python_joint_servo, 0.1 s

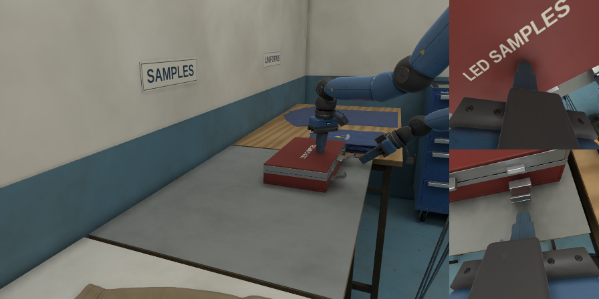R joints 12 -29 96 26 -19 -32, 382 -244 29, 77 -1 -64, -1 -100 0, 0. L joints -37 32 52 1 -79 -8, 523 -124 87, 8 -7 -99, -71 -70 0, 0. Torso joints 798. Base. Camera 287 1129 457, 43 -86 -28, -90 -44 -3
right.servo_j([0.201, -0.509, 1.684, 0.451, -0.338, -0.553])
right.gripper.move(0.000)
left.servo_j([-0.647, 0.563, 0.914, 0.013, -1.375, -0.146])
left.gripper.move(0.000)
torso.move(0.798)
base.move(0.000, 0.000, 0.000)

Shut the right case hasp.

right.servo_j([0.200, -0.490, 1.675, 0.436, -0.349, -0.536])
left.servo_j([-0.646, 0.570, 0.875, 0.015, -1.336, -0.148])
